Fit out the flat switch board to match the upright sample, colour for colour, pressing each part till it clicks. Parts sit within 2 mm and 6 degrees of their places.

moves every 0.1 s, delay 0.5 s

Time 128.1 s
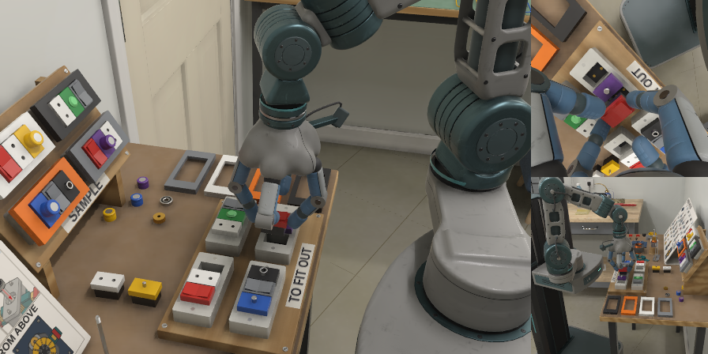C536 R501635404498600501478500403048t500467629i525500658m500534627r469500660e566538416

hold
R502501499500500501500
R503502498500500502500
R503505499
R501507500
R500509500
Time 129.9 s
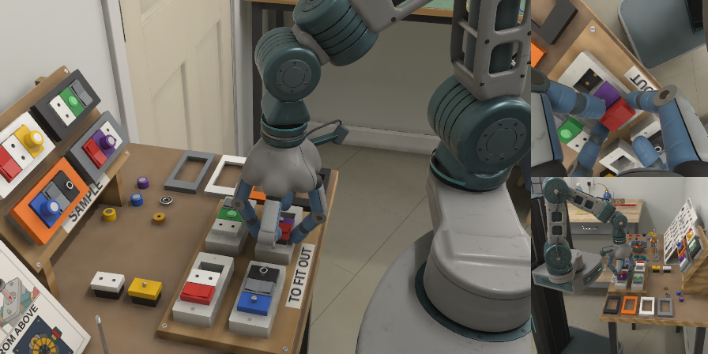C536 R502642404498600500478500403048t500467629i525500658m500534627r470500660e563538415

Ri503500499r499500499
Ri503500499r501500499
hold
Ri502500500
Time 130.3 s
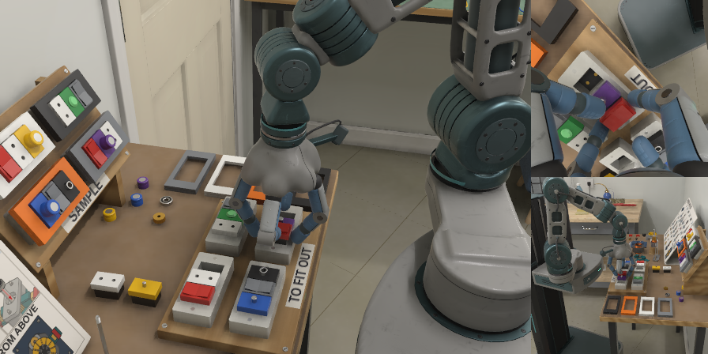C536 R502642404498600500478500403048t500467629i527500658m500534627r467500659e563538415

Rr501500499
Ri501500500
hold
hold
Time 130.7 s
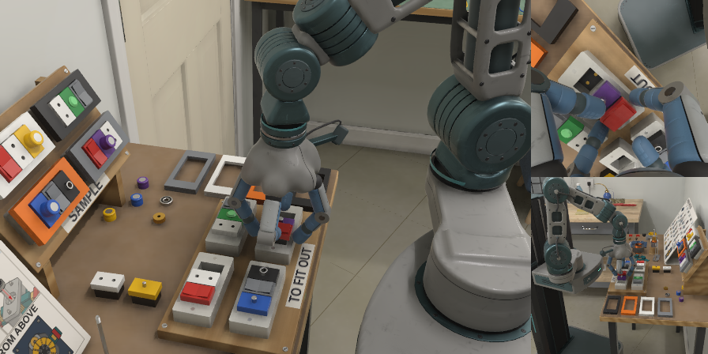C536 R502642404498600500478500403048t500467629i531500658m500534627r466500658e563538415

R500488500
R502477500
R511482498
R519494496500500498500
R518501497
R511504498
R505510499500500499500
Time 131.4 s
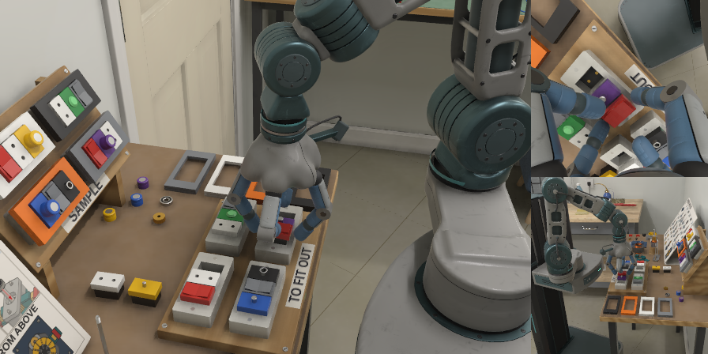C536 R502639404498600500478500403048t500467629i532500657m500534627r467500657e564538415

R501515499
R500517500r499500501
R500515500r497500502
R500512500r496500503
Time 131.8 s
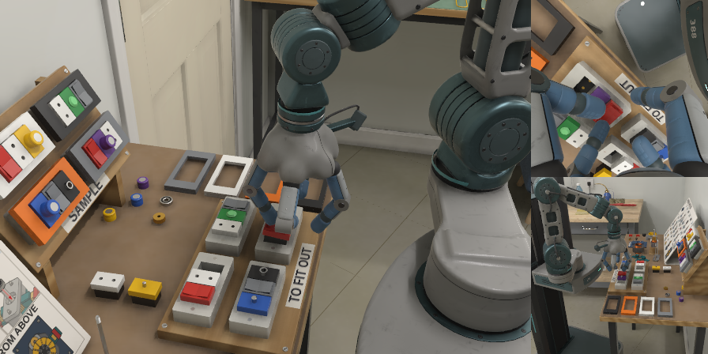C536 R508636403499600500478500403048t500467629i532500657m500534627r467500657e571537417

R502510500r496500503
Rr496500503
hold
hold
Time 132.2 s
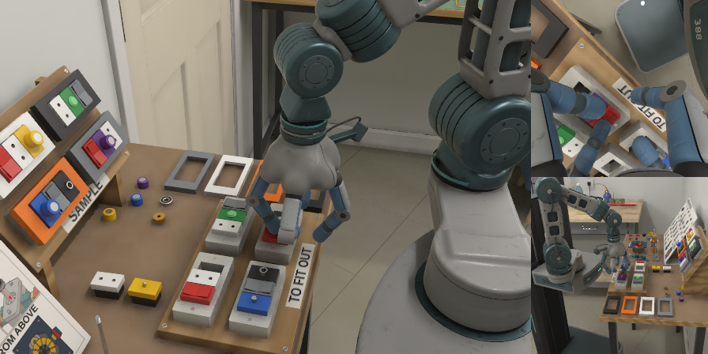C536 R508641403498600500477500403048t500467629i532500657m500534627r471500655e569537416

R503501500
R502494499
R495491497r496500503
R488490494499501498500r496500503
R482494490500507499500r498500501
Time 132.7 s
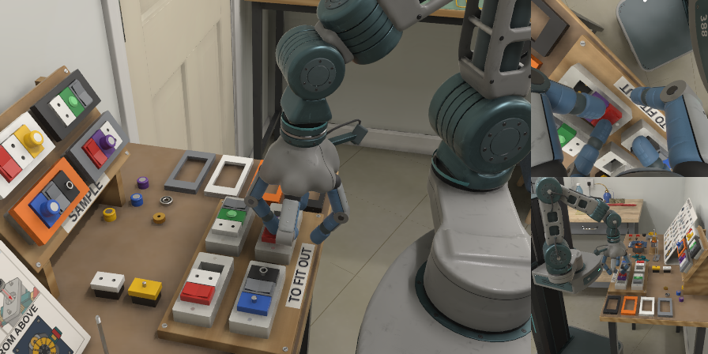C536 R508641403497600501477500403048t500467629i532500657m500534627r473500654e569537416

R477497487500513500500r500500499
R474499486500517500500r501500499
R472499485500519500500r501500499
R471500484500519500500
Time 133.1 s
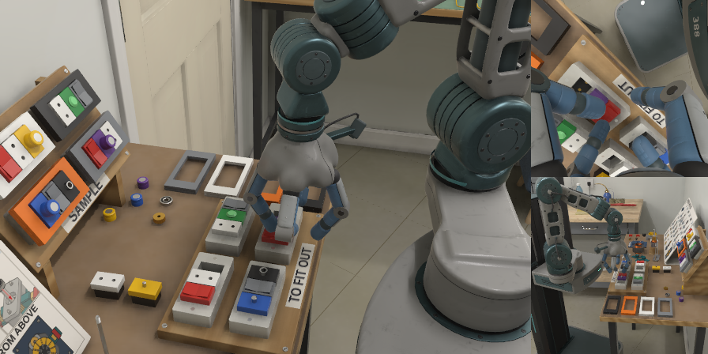C536 R507638402499600500477500403048t500467629i532500657m500534627r468500658e569538416

R471500484500519500500
R471500484500520501500e474507490
R471500484500520501500e475508490
R472500484499519501500
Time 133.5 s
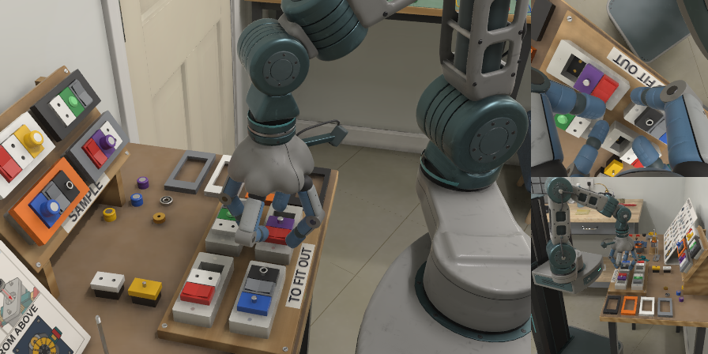C536 R497637397500600500459500409048t500467629i532500657m500534627r467500658e560538415

R471500484499519501500
R471500484500520501500
R472501484500520500500
R472502485500519500500
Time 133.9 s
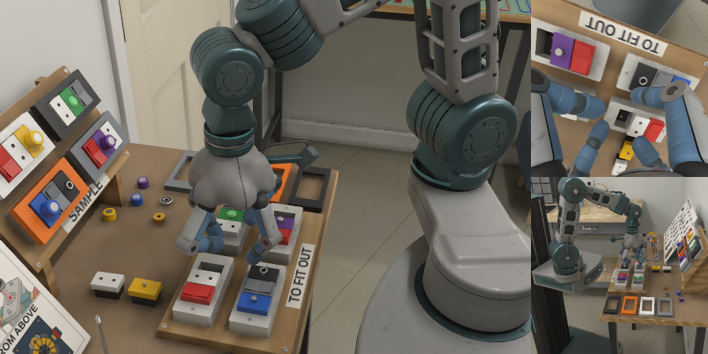C536 R485637390500600501435501424048t500467629i532500657m500534627r467500657e547540411

R473504486500518501500
R478508488500515501500
R483511490500511501500
R490514495
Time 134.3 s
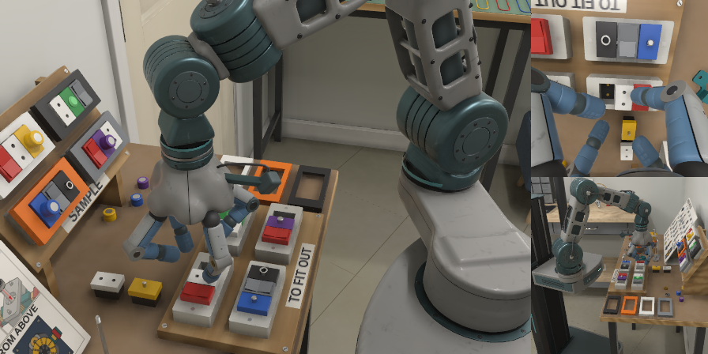C536 R473637383500600500416500446048t500467629i532500657m500534627r467500657e536543407

R496514498
R500510500499500500500
hold
hold
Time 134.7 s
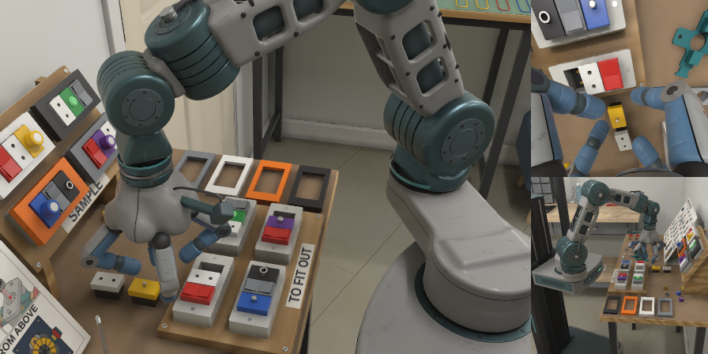C536 R463639377501600501405501468048t500467629i532500657m500534627r467500657e525546403

hold
R500504499
R500507499
R500507499
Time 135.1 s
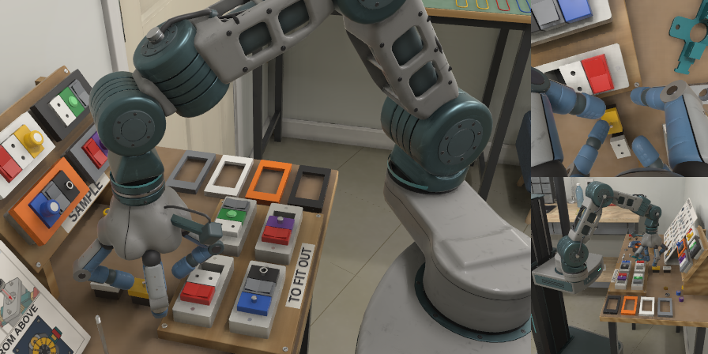C536 R461644376500600500404500471048t500467629i532500657m500534627r467500657e521548401

R500505499
R498504494r500500501
R496504489r499500502
R493504484
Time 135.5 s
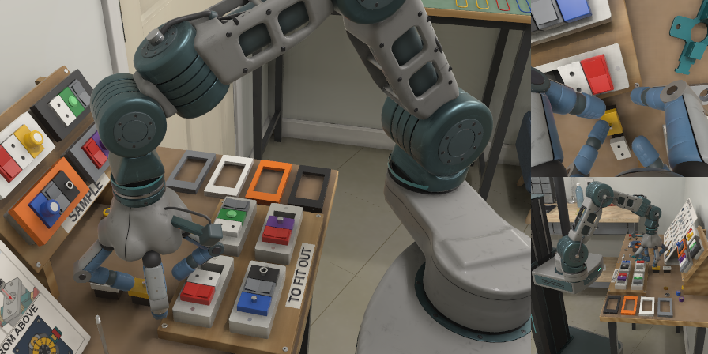C536 R461645376500600500404500471048t500467629i532500657m500534627r467500657e521549402

R492504481r501500502
R492504482r503500502
R494504486499499500500r506500501e494507494
R497499492r509500500
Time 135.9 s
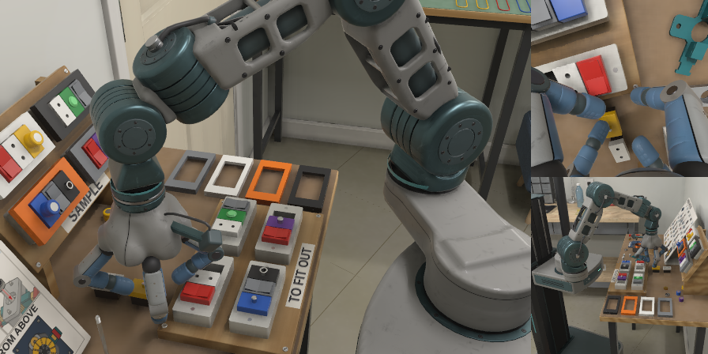C536 R460646375500600500404500471048t500467629i532500657m500534627r467500657e520549401

R499494497r510500498
R498492500498497500500r508500496
R498493503498493501500r499500498
R498497504498489501500r495500500
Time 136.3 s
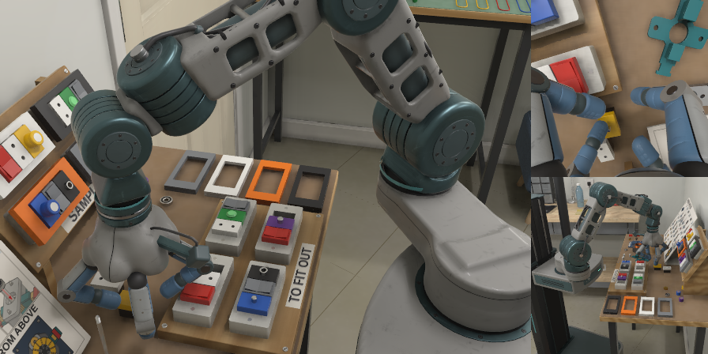C536 R458645369500600501404500472048t500467629i532500657m500534627r465500659e517550397

R498498505498485501500r493500501
R497499505497482502500
R497499506497480503500
R497500506498480503500
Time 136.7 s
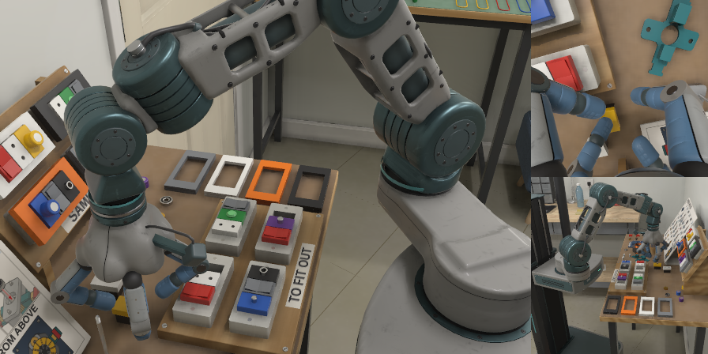C536 R457643368500600500405500468048t500467629i532500657m500534627r475500657e517551397

R497500505498480502500
R497500505497481502500
R497500506497481502500
R497500506497481502500
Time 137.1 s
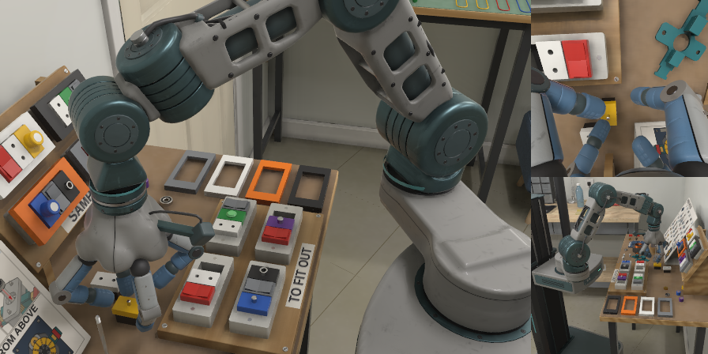C536 R456643370497600496415496448048t500467629i532500657m500534627r468500657e518550399

R497500505498480502500
R497500505498480503500
R497500506497481503500
R498500505497484502500
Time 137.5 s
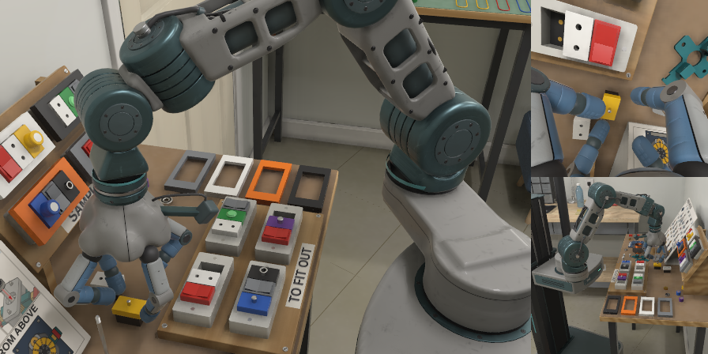C536 R454643372496600492434491426048t500467629i532500657m500534627r468500657e519550402

R498500504498486501500
R497500504499490501500
R497500504499493501500
R498499503
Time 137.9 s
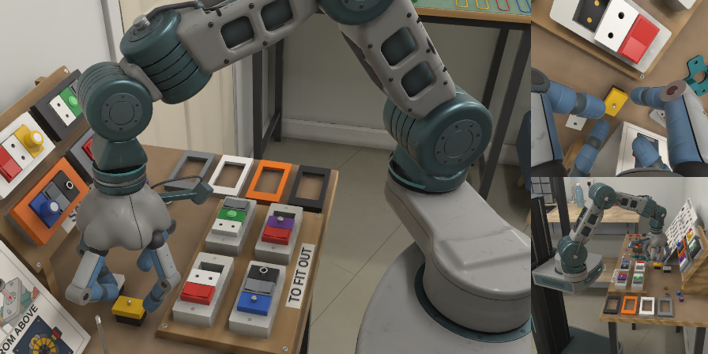C536 R453643374495599487458486410048t500467629i532500657m500534627r468500657e519550404

hold
R500500500500500500500
hold
hold
